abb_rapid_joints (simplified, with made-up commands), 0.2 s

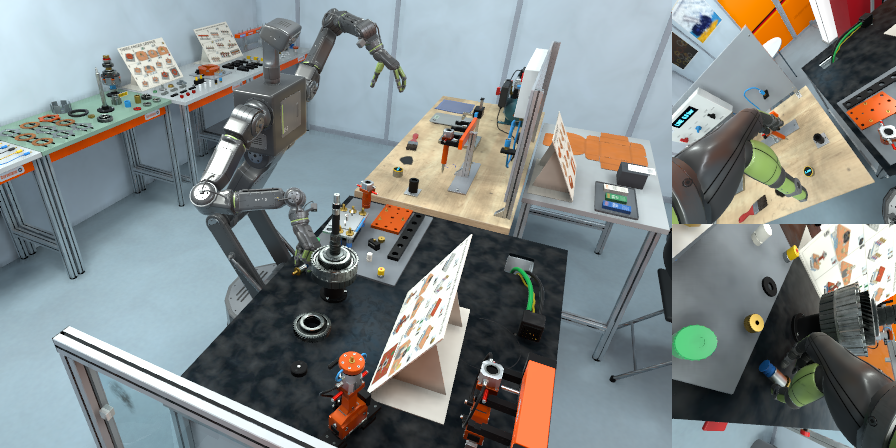R joints -8 56 0 116 20 -81 28, 381 -474 875, -18 -37 -91, 97 -24 -9, 16, tips 15 25 124, 15 69 125, 6 43 74, -10 40 65, -21 39 59. L joints -8 136 41 114 114 -66 51, 409 214 1283, 0 0 -100, -100 0 0, 96, tips 15 12 123, 21 -106 124, 4 -106 125, -13 -107 122, -28 -104 102. Torso joints 467. Base. Camera 940 -1587 1834, -31 78 -54, 92 39 3
T_ROB_R: MoveAbsJ [-8.1,56.0,-0.3,116.2,20.2,-81.5,27.6], v10, fine, tool0;
T_ROB_R: g_MoveTo 16.4;
T_ROB_R: Set_thumb [15.2,24.9,124.4];
T_ROB_R: Set_index [15.5,69.1,125.0];
T_ROB_R: Set_middle [6.0,43.5,74.0];
T_ROB_R: Set_ring [-9.9,40.0,65.1];
T_ROB_R: Set_little [-21.4,38.9,59.4];
T_ROB_L: MoveAbsJ [-8.5,136.0,40.9,114.1,114.0,-66.0,51.4], v10, fine, tool0;
T_ROB_L: g_MoveTo 96.0;
T_ROB_L: Set_thumb [15.0,12.0,123.1];
T_ROB_L: Set_index [21.1,-105.7,124.2];
T_ROB_L: Set_middle [4.0,-106.2,125.3];
T_ROB_L: Set_ring [-12.5,-106.9,121.5];
T_ROB_L: Set_little [-28.2,-104.4,102.2];
Set_torso [467.0];
Set_base [0.0,0.0,0.0];

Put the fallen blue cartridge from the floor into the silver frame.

T_ROB_R: MoveAbsJ [-12.7,57.1,8.6,116.1,29.9,-77.5,25.9], v200, fine, tool0;
T_ROB_R: g_MoveTo 11.1;
T_ROB_R: Set_thumb [15.3,28.9,124.4];
T_ROB_R: Set_index [15.4,66.1,125.0];
T_ROB_R: Set_middle [5.7,43.6,74.2];
T_ROB_R: Set_ring [-9.9,40.1,65.8];
T_ROB_R: Set_little [-21.2,38.9,59.5];
Set_base [0.1,0.0,0.0];
